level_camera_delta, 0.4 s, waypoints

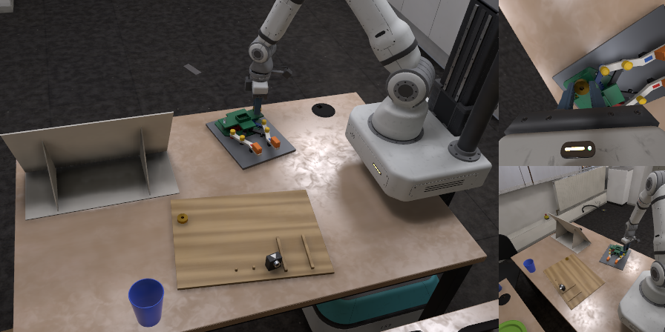R 90 1011 1397, 0 100 1, 6 1 -100, 27. Base. Camera 1076, 4 67 74, 100 -6 0

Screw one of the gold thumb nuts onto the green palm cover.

R500501501499616501473 B500500500
